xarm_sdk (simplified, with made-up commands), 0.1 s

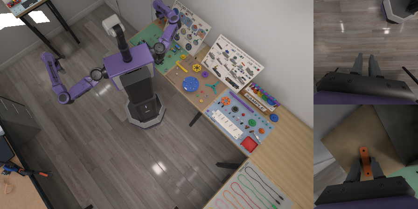R 583 -492 16, -1 -20 -98, -100 6 0, 33. L 334 545 128, 0 0 -100, -99 -13 0, 21. Base. Camera -657 38 1374, 30 -9 -95, -39 -92 -4
right.set_servo_cartesian([582.8, -492.0, 16.4, -179.9, -11.5, -93.5])
right.set_gripper_position(298)
left.set_servo_cartesian([334.0, 544.9, 127.9, -179.8, 0.0, -82.4])
left.set_gripper_position(187)
base.move(0.0, 0.0, 0.0)

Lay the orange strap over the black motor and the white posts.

right.set_servo_cartesian([582.7, -492.2, 16.2, -179.9, -11.5, -93.5])
right.set_gripper_position(90)
